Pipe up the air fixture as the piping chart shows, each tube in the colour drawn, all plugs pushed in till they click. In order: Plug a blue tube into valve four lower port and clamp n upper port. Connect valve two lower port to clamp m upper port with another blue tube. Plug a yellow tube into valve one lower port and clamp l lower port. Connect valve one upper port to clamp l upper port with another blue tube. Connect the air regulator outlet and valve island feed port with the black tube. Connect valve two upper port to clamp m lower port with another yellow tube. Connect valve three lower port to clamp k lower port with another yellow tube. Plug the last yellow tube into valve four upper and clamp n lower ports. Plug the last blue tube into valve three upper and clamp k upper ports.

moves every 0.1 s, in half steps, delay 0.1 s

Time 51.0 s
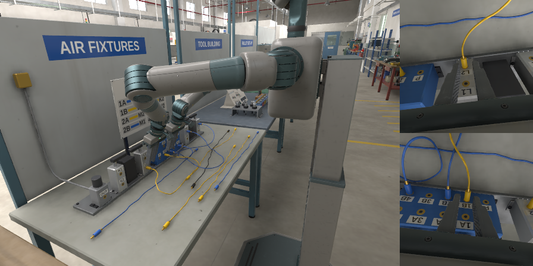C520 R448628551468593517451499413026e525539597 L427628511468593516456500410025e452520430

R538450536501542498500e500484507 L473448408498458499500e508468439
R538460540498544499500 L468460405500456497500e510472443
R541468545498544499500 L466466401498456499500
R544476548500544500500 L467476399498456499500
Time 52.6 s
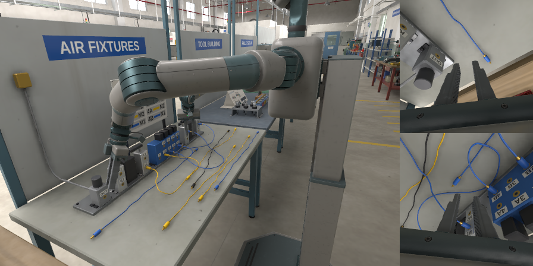C520 R477621581500594535400499501026e538539614 L402619440472594480558500418025e462513391

R525558526500544500500 L473554418499456502500e493534512
R524558525500544500500 L477564423499456502500e492538521
R523556522500542500500 L478568429499458502500e489540529
R520550520500538500500 L480564436500460500500e491542528
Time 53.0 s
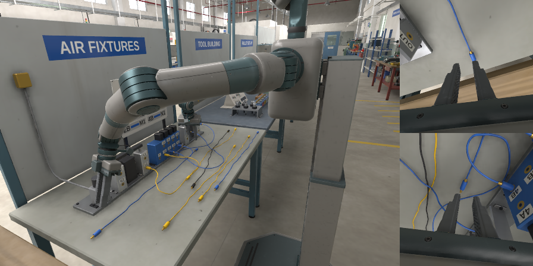C520 R481632585510594533404500528026e540546614 L397630425479594473578499437025e462519391

R518544516499530502500 L486554448500468500500
R513530512499522502500 L490536463499478502500
L495518479499488502500
R506506502500506500500 L500506493
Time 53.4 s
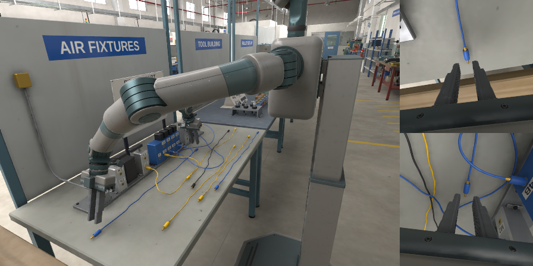C520 R484639588515594530411500545026e542551613 L394639416485594470588499453025e461525395

hold
hold
hold
R502514501 L504512501
R502530501 L506528502
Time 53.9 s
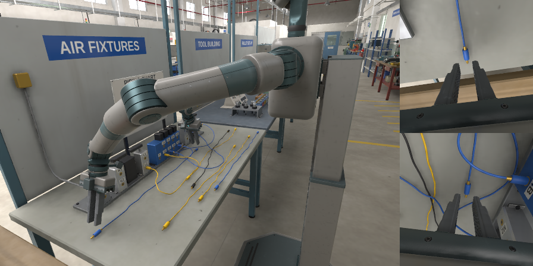C520 R484640588516594530412500547026e542552613 L394640416485594469589499454025e461526395

R503544502 L506542502500500503500
R502548501 L505546504
R504546501 L506544502
R504538501 L505536504
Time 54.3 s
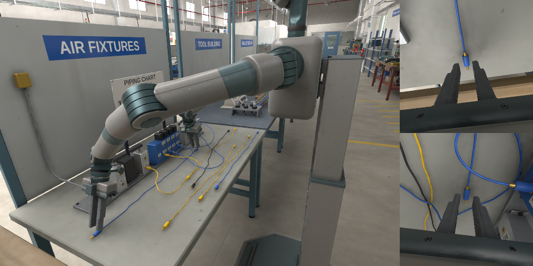C520 R484645588516594530412500547026e542555611 L394645416484594470589500454025e461530397

R503522502500498503500 L506520502
hold
R503500500
R503498500500500500474 L503496500502500501474
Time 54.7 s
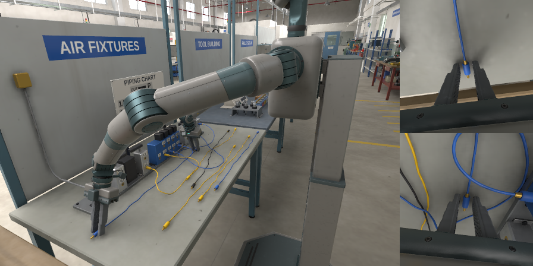C520 R484652588515594531411500546026e542558610 L395652416484594470589500454025e460533399

hold
L502498501500500500500
hold
hold
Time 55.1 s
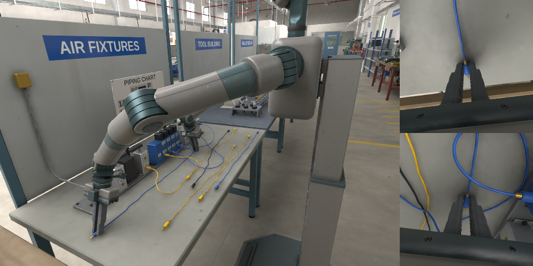C520 R484652588516594531411500546013e542558610 L395652416484594470589501454013e461533399

hold
R501478496 L505476506
R497456490500496500500 L509454514500504500500
R493436485500484500500 L515430531500516500500
